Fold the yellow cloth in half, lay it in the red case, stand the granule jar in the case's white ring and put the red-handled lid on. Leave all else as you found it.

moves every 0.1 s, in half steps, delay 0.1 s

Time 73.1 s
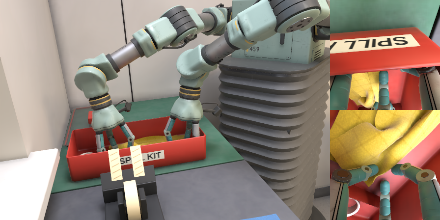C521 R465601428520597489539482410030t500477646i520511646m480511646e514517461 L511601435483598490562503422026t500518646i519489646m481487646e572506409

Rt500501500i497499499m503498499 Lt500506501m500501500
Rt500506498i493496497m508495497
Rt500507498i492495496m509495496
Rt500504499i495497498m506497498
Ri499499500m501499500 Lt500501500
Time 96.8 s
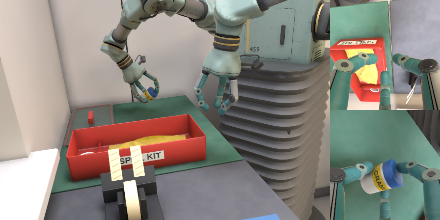C521 R484587522551585515546489412046t500469646i525516646m472516646e499494478 L533565420484599505559514420030t500523647i520489646m480489646e605486391

R521500515498476465500e473520520
R521502515499476467500e477524515
R521500515499478467500e483536505
R523500514499478467500e488550495
R523502514498478465500e493556490 Le497496503
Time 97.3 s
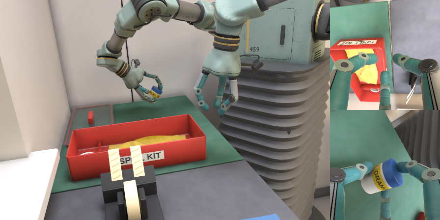C521 R489587526569568526556473422046t500469646i526515646m473516646e493500482 L533565420484599505559514420030t500523647i520489646m480489646e605487391

R522502512499478467500e496560487
R522506512499478467500m509492496e500560485
R522510510499480469500e504562484
R517524510500486479500e506570484
R512534507e512564482
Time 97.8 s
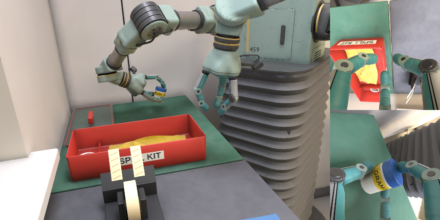C521 R494589529579548539560456433046t500468646i526515646m473516646e493513478 L533565420484599505559514420030t500523647i520489646m480489646e605486392

R507526504e507544490
R505512503
hold
hold
hold
R502500499
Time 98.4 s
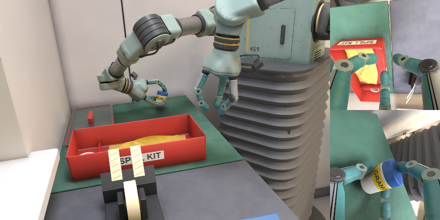C521 R495594530579546540560455433046t500468646i526515646m473516646e494522476 L533565420484599505559514420030t500523647i520489646m480489646e605485392

R502504499
R502508499
R502510501
R504510501
R504510501e503522497
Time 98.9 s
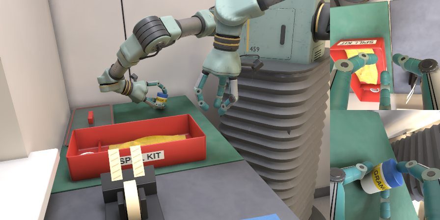C521 R495596530579546540560456433046t500468646i526515646m473516646e494523476 L533565420484599505559514420030t500523647i520489646m480489646e605486392

R504510499501500502500e507524494
R502510499e509526493
R502496501500500500500e500504500
R502496501e497498503
Re493494506
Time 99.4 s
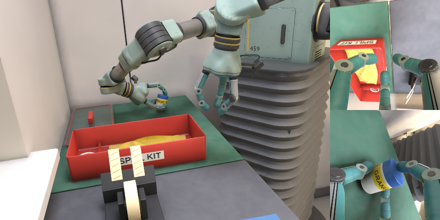C521 R495597530579546540560456433046t500469646i526515646m473516646e495527475 L533565420484599505559514420030t500523647i520489646m480489646e605485392

hold
hold
hold
Ri492496497m508493497
Rt500504499i496498499m504497499
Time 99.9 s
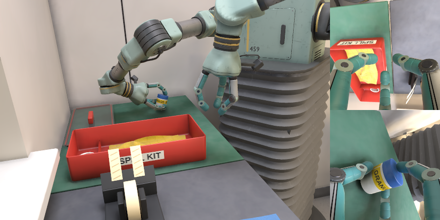C521 R495597530579546540560456433046t500469646i526515646m473516646e494526476 L533565420484599505559514420030t500523647i520489646m480489646e605485392

Rt500499500i501500500m500501500 L502498501
Rt500498500i502501500m499501500
Rt500497500i503501500m498501500
Rt500496500i503502500m497501500
Rt500491500i508505500m492504500
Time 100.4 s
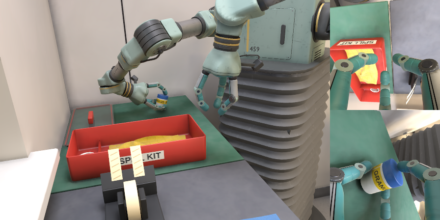C521 R495597530579546540560456433051t500466646i529516646m471518646e494526476 L533565420484599505559514420030t500523647i520489646m480489646e605485392

Rt500484500i515509500m485508500
Rt500484500i515509500m486508500
hold
Rm495503500
hold
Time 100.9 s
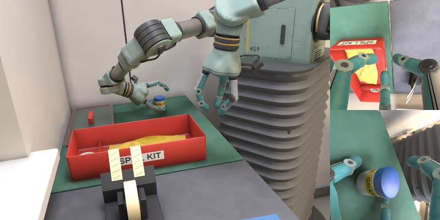C521 R495597530579546540560456433087t500448646i544526646m456526646e494526476 L533565420484599505559514420030t500523647i520489646m480489646e605485392

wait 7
R492484494
R475462486
R463442481
R466432483
R478434488499500502500
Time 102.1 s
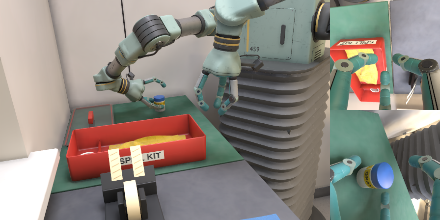C521 R491592527579547540560456433089t500447646i545526646m455526646e493521477 L533565420484599505559514420030t500523647i520489646m480489646e605485392

R490442495496500507500
R499454498492500515500
R504466501488500524500
R507474504484500532500
R510476505483500536500
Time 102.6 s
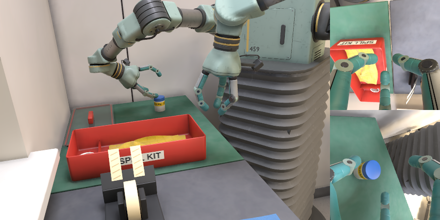C521 R487580526574555538564458436089t500447646i545526646m455526646e496509476 L533565420484599505559514420030t500523647i520489646m480489646e605485392

R510476505481500537500
R512478505481500537500
R512478505481500537500
R514480506483500536500
R514480506483500536500e537446498
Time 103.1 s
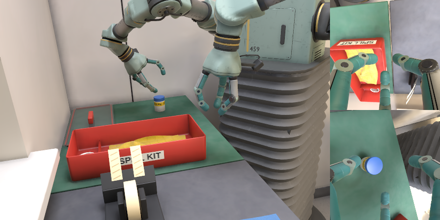C521 R489576526554580527575470441089t500447646i545526646m455526646e505496472 L533565420484599505559514420030t500523647i520489646m480489646e605485392

R514480506483500536500
R510484505487500527500
R505490505492500515500
hold
R502498499500500500500
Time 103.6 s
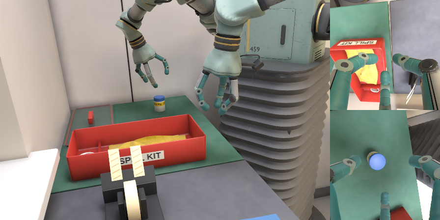C521 R490573527533593517581482444089t500447646i545526646m455526646e512485472 L533565420484599505559514420030t500523647i520489646m480489646e605486392

hold
B500502501
B498510506
R504496501 B495525513
B492539521
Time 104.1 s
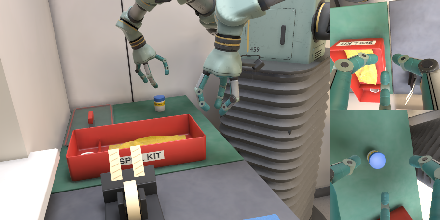C521 R491573526533593517581481444089t500447646i545526646m455526646e514484470 L534565419485599505559513421030t500523647i520489646m480489646e607486391

B491547525
B491547525
B492539521
B495524513
hold
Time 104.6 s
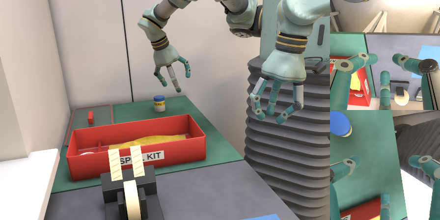C521 R513571503530593520586483451089t500447646i545526646m455526646e538484451 L565565400483598504566515426030t500523647i520489646m480489646e637486380

hold
hold
hold
hold
R512492497
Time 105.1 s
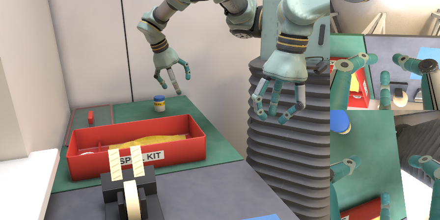C521 R511573504532593520585481452089t500447646i545526646m455526646e540485450 L564565401484599504566513426030t500523647i520489646m480489646e639486379

hold
hold
hold
hold
hold
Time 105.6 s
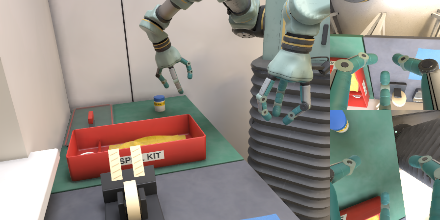C521 R513573503531593520586482452089t500447646i545526646m455526646e540484450 L566565401484599504566514426030t500523647i520489646m480489646e640486379

R491496521491498513500t500503500i497498500m502498500
R477496542484498525500t500505500i495497500m504497500
R466496556478496533500t500505500
R465496558476496534500t500504500i495497500m505497500
R465496558476496534500t500511499i487492498m514492498
